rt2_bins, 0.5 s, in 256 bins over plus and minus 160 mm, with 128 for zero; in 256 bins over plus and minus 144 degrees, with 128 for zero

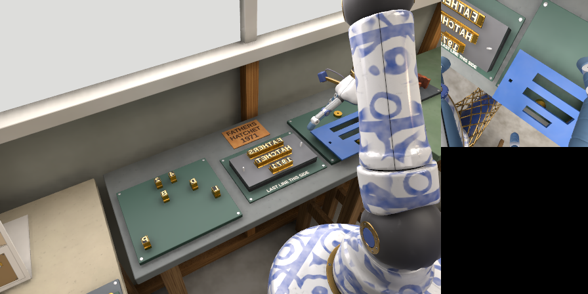R 291 -361 69, 12 26 -96, -39 -87 -29, 142, tips 0 -103 132, 88 51 134, -88 51 134. Base. Camera 89 346 665, 49 -53 -69, -78 -63 -6

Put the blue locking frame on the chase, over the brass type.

0 119 114 123 128 128 128 0 128 128 128 128 128 128 128 128 128 128 128 128
